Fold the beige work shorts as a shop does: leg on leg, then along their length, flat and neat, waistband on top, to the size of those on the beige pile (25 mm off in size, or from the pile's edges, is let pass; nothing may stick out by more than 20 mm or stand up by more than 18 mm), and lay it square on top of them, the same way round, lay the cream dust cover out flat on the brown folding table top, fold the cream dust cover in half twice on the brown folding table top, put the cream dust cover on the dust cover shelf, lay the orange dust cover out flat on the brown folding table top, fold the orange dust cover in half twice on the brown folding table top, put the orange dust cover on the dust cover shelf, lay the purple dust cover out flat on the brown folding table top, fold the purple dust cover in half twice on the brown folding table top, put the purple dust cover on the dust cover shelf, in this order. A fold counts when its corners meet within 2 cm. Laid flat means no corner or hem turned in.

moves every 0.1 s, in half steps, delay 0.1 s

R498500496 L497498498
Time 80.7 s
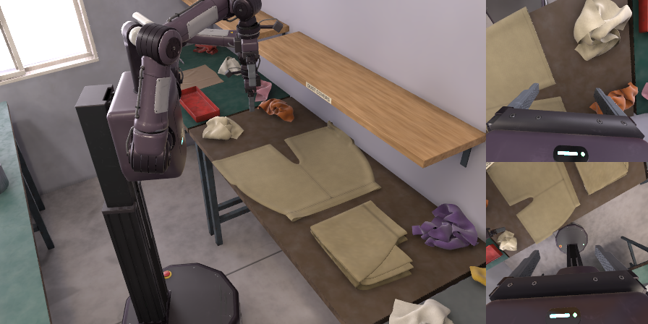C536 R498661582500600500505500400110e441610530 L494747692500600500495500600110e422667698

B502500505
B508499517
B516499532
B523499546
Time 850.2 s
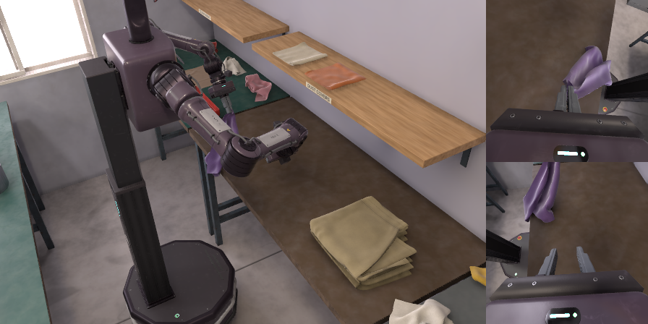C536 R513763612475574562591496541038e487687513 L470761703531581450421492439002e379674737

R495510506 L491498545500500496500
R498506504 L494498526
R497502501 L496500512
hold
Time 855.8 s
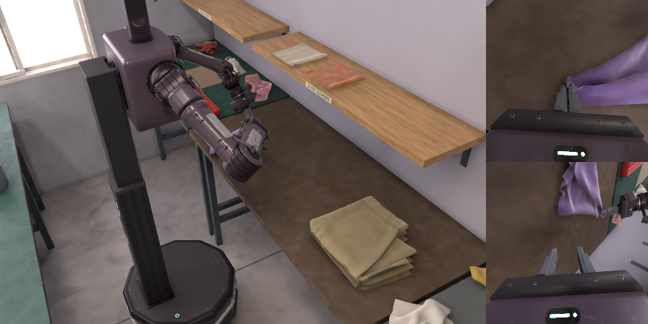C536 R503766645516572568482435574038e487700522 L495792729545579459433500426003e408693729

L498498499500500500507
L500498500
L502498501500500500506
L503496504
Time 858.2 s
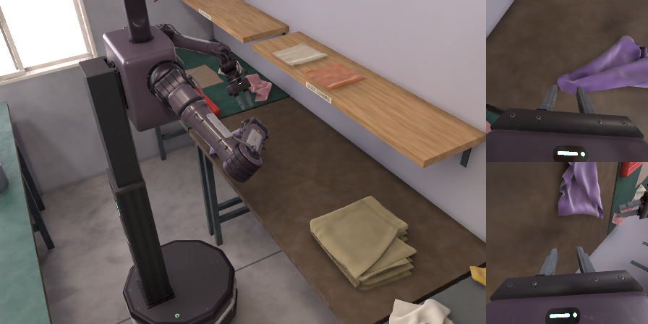C536 R503766645516572568482435574038e487700522 L489774733538582456426498433038e402682735

hold
hold
hold
R495500497500504504500
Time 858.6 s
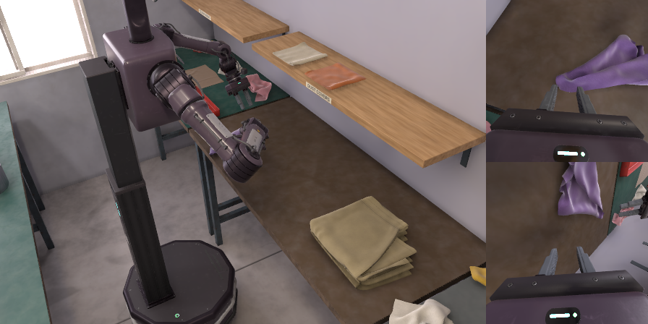C536 R503766645516572568482435574038e487700522 L489774733537582456425498434038e402682735

R487500498499510511500
R482498500497516519500
R479498498499520524500
R475500501498522526500
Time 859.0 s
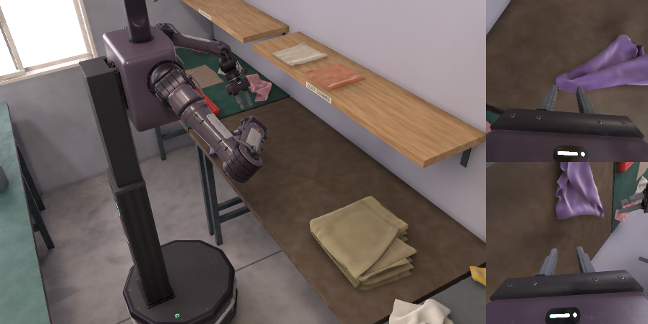C536 R499765645513574565500434575038e487701523 L489774733537582456425498434038e402682735

R473500500498522526500
R475500501500522527500
R474500503500524527500
R474500503499524524500
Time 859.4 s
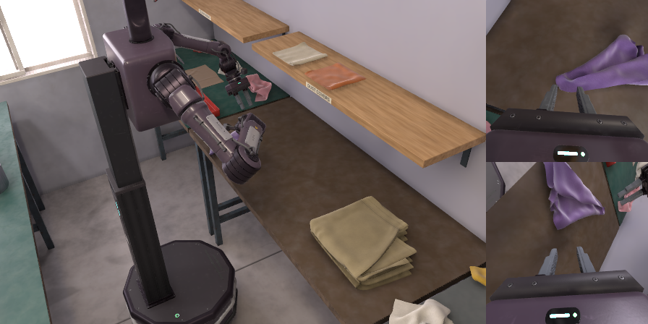C536 R494766646509577563527437573038e486704525 L489774733537582456425498434038e402682735

R473502500499522524500
R472500502501522525500
R473500504501524525500
R470502505501524525500
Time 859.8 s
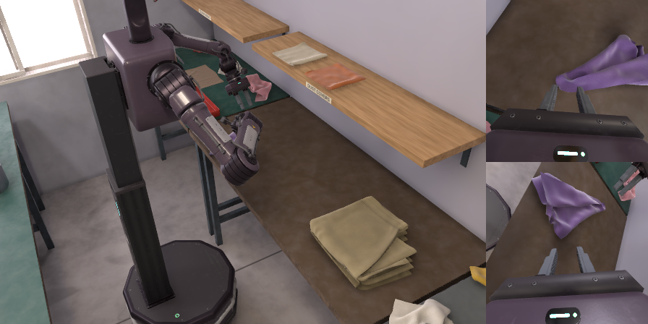C536 R488766647505579561551445566038e484707527 L489774733537582456425498434038e402682735

R469500504501524525500
R469500504502524523500e495512509
R468502506502524523500
R468502506502526523500
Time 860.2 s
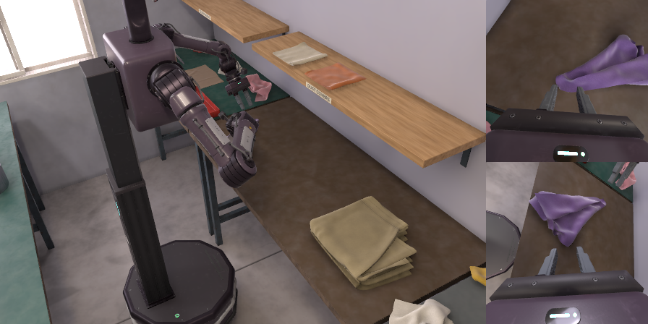C536 R481767648502579561572456554038e482710528 L489774733537582456425498434038e402682735

R465502507502526523500
R465502507500526522500
R467502508501526521500
R467504508501526521500
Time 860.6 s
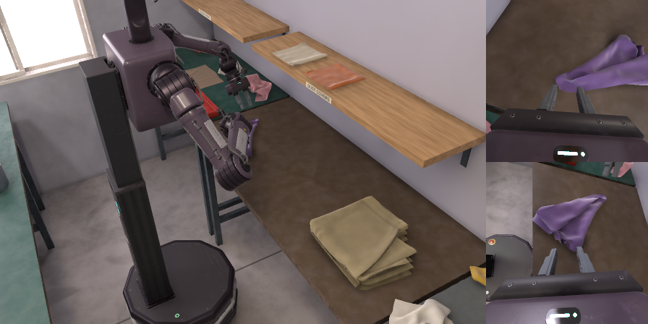C536 R474767651501579561588470538038e478714530 L489774733537582456425498434038e402682735

R464506509498526521500
R466506510498526521500
R466506510498526521500
R468508511498528521500
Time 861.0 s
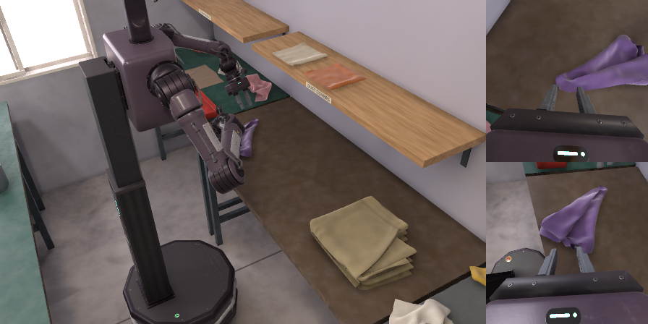C536 R466769653500580560597486519038e473719533 L489774733537582456425498434038e402682735

R468508511496528521500
R465508511496526521500
R467508512496526521500
R468510511496528521500
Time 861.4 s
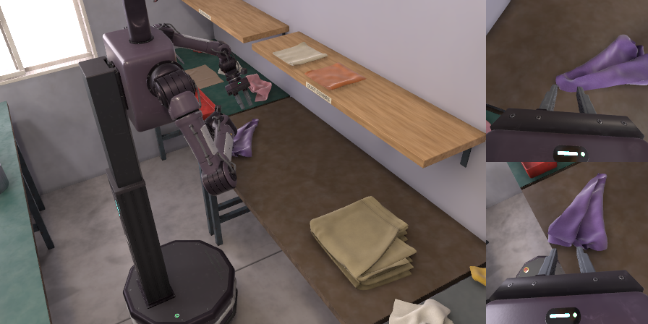C536 R459771656499582558600502498038e466724537 L489774733537582456425498434038e402682735

R468508511496528521500
R468508511495526520500
R467510512495526518500
R467510512495528518500
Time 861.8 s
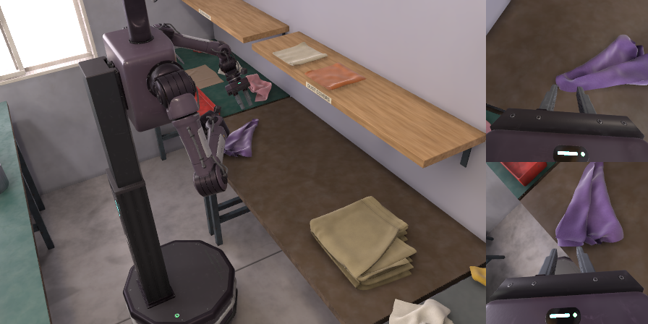C536 R452773660499583555596517476038e459728541 L489774733537582456425498434038e402682735

R469508513495528518500
R475506510497520514500
R485504503498512508500
R494502499
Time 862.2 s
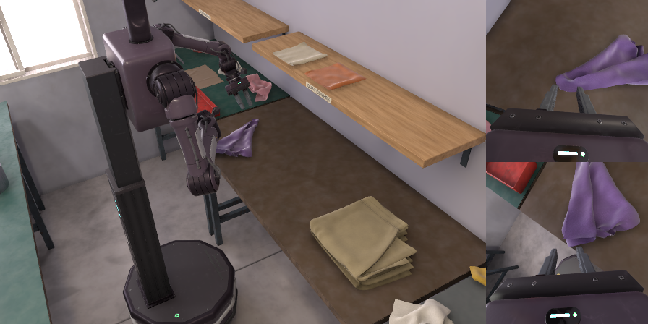C536 R447775662499585553588526461038e453731544 L489774733537582456425498434038e402682735

hold
R499498497500500500500
hold
hold
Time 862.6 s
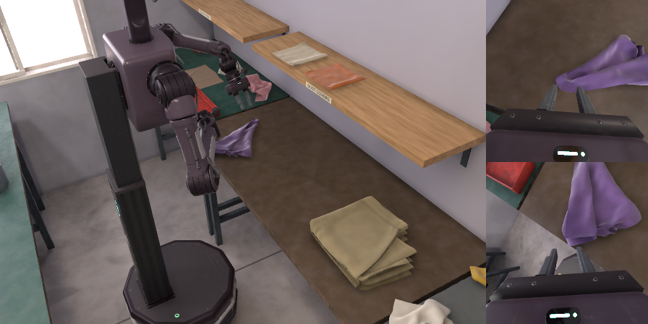C536 R447775662499585553588526460038e453731544 L489774733537582456425498434038e402682735

hold
hold
R499500497
R500500496
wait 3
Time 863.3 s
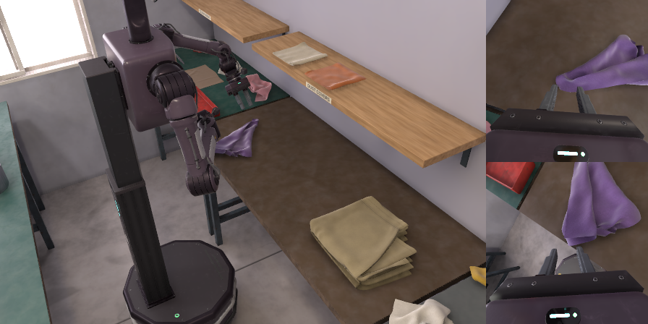C536 R447775662499585553588526460038e453731544 L489774733537582456425498434038e402682735

hold
R501498494 L501498494 B500502500
R505498491 L503498490 B500504500
R505500487 L505498487 B500506500
R505500485 L505498485 B500508501
R507500481 L508498479 B500509501
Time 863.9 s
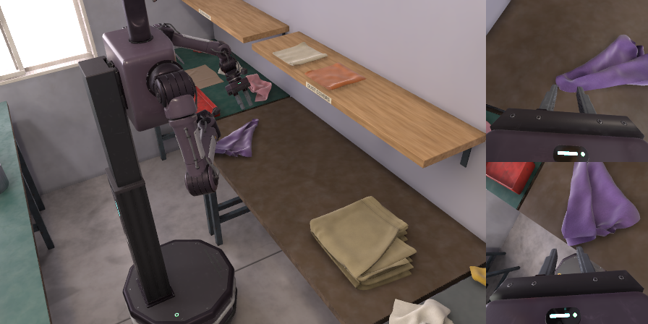C536 R447775662498585553588526460038e452730544 L489774733537582456425498434038e401682737

R509500478 L509498478 B500511500
R511500474 L511498474 B500512500
R513498475 L512498472 B500513500
R514500473 L513498471 B499514501
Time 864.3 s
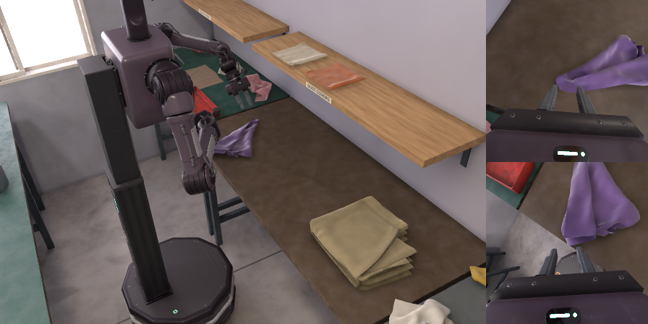C536 R447775662498585553588526461038e449728544 L489774733537582456425498433038e399683741

R513500471 L515496470 B499515501
R511500470e507486477 L514496469 B500516500
R513498471 L513498471 B500516500
R517500471500502500500 L515500471 B500516501
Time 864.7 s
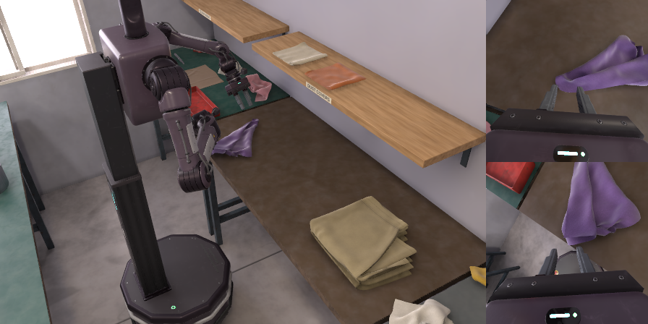C536 R447775662498585553588526461038e447726544 L489774733537582456425498433038e397684745

R515500471 L515498470 B500515501
R510500471 L515496470500502500500 B500514500
R512500472 L512498472 B500514500
R511500474 L510498476 B500513500
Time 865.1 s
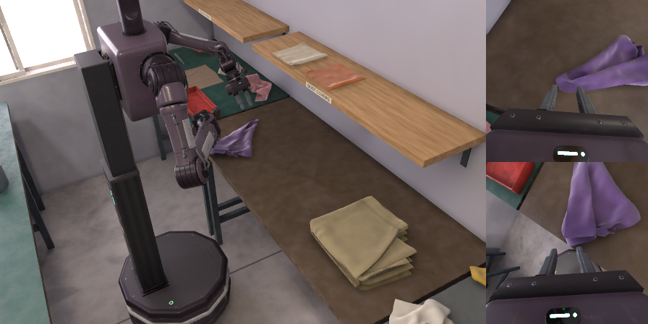C536 R447775662499585553588526460038e445722545 L489774733537582456425498434038e396685752

R510500476 L510498476 B499511500
R507498481 L508498480 B499510501
R506498483 L507498481 B500509501
R506500485 L506498485 B500507500
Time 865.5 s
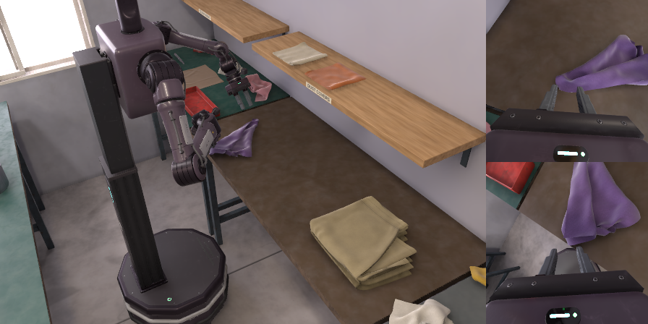C536 R447775662499585553588526460038e443720545 L489774733537582456425498434038e395686755

R505502489 L503498490 B500505500
R502500492 L502498492
hold
hold
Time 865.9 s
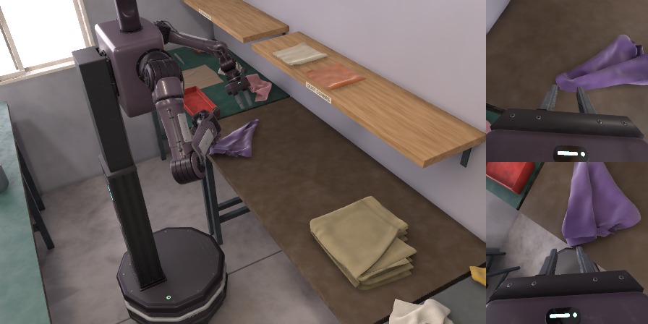C536 R447775662499585553588526460038e443719545 L489774733537582456425498434038e395686756

hold
hold
hold
R502500505496502500496
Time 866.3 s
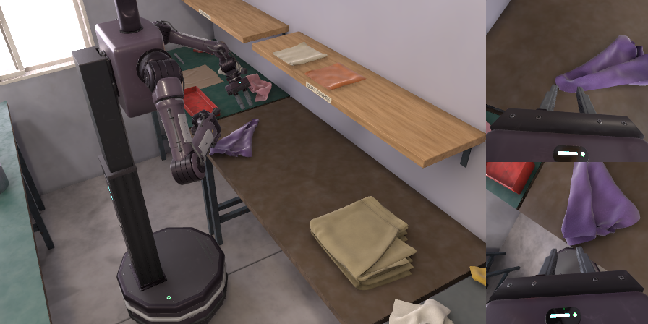C536 R447775662499585553588526460038e443719545 L489774733537582456425498434038e395686756

R506502510490506497486
R511504517486510497500
R513506523481510497475
R517510524479512496500
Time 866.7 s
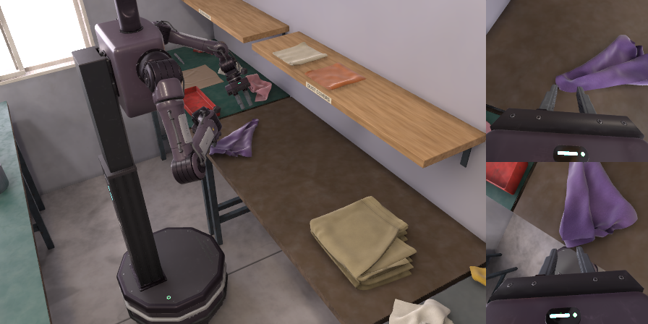C536 R449776665502589545586521454035e442725556 L489774733537582456425498434038e395686756

R518512523477512497480
R515516519477510497500
R511520517479510498494
R511522513478510500500
